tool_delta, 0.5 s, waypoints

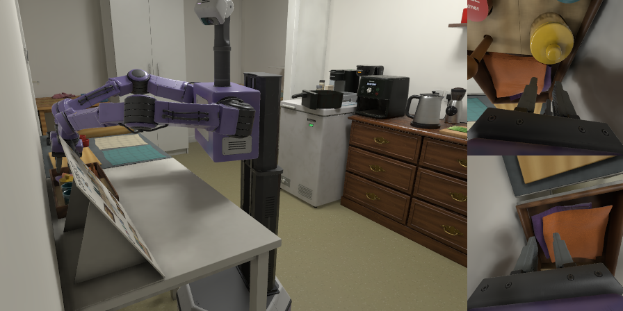R -658 428 1202, -15 98 -8, 85 17 50, 30. L -618 422 1134, -34 90 26, -85 -18 -50, 30. Base. Camera 503, 0 31 95, 100 -1 0

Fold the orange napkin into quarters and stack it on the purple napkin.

R507576426481499500514 L478424430518516494514 B500500500
